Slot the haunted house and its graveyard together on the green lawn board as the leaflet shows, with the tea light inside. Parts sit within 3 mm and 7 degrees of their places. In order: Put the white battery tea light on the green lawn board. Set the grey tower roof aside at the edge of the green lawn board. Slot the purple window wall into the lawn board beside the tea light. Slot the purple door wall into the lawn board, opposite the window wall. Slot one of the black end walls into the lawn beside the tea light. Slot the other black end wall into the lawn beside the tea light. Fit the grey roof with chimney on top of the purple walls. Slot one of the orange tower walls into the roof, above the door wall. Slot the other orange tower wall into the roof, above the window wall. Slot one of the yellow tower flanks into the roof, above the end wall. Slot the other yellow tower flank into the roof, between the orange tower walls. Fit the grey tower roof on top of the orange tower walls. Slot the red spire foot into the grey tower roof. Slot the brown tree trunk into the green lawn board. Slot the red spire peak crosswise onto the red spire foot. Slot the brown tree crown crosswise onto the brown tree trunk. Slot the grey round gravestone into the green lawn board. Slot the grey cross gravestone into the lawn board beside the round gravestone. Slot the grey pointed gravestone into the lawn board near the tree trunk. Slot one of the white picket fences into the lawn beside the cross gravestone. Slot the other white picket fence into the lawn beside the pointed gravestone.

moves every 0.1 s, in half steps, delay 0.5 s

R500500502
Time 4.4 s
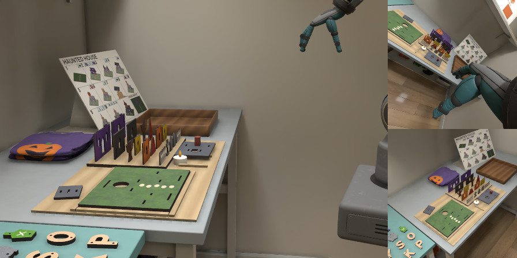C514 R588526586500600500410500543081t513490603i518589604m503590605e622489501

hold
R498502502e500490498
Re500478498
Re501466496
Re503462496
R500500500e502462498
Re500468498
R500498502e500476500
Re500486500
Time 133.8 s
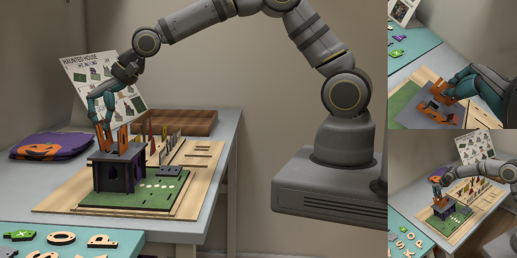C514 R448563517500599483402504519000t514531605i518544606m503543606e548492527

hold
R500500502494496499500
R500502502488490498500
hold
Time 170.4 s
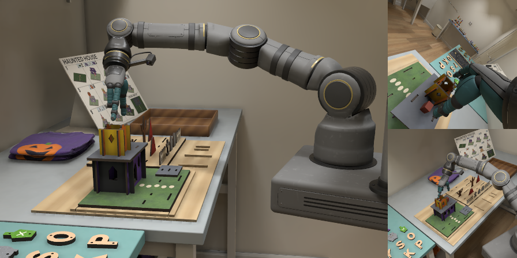C514 R456558522502599489489489401059t512490603i513586605m505536563e533522547

R525504517502542498500t500502499i500499500
R525504519502542498500t500504500i500497501m500500498
R525504519500542498500t498499499i500501498m500501500
R525504519500544498500i500502497
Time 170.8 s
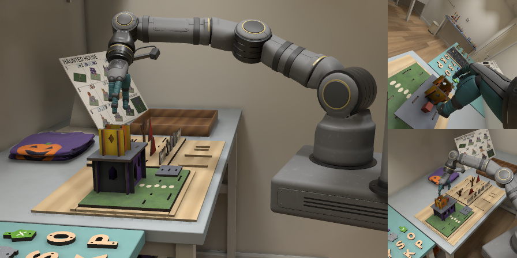C514 R458554524501600490481490402045t513500601i513580604m505536563e537518551

R525504517502544498500i500503497m500500501
R523504517502544498500t501498500
R523504517502542498500t501499500
R523506519502542498500
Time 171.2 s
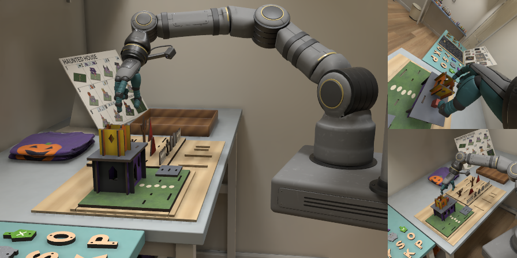C514 R462555527500600492455492411040t513503601i512576603m506536562e550509557

R523504519502542498500
R523504519503544496500t501500500
R523506517503544496500
R523508517503542496500
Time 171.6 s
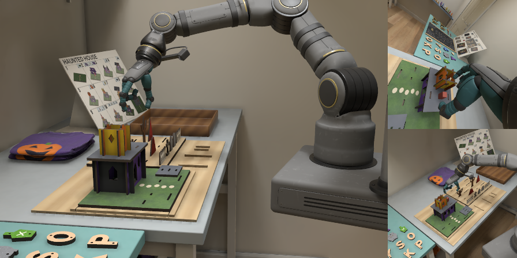C514 R467556530499600493432494427043t511502600i513578601m505537562e561501557

R523508517502542498500
R521510518502542498500
R521512518504544499500
R519512516504544499500
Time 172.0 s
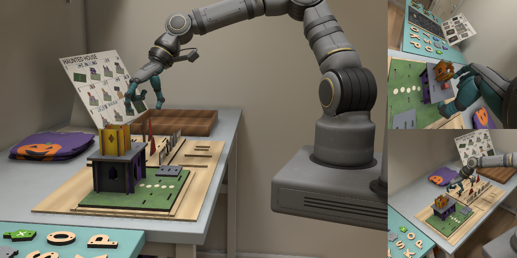C514 R471557533498600495415496448043t512501600i513578601m505537562e569493551

R520514514503544496500
R520516514503542496500
R518520514502536498500
R517526516502530498500
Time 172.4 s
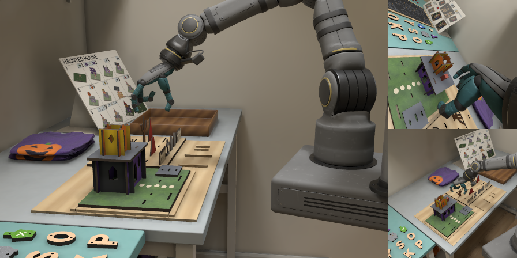C514 R475558536499600497404498473043t513501600i513578601m505537562e574486542

R519540516502520498500
R521560518
R517586516500502500500
R510606510
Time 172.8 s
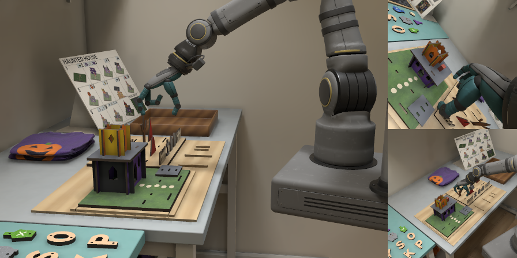C514 R479561539500600499400500501043t513501600i513578601m505537562e575482530

R504610503
R502600498
R502576500
R502552502
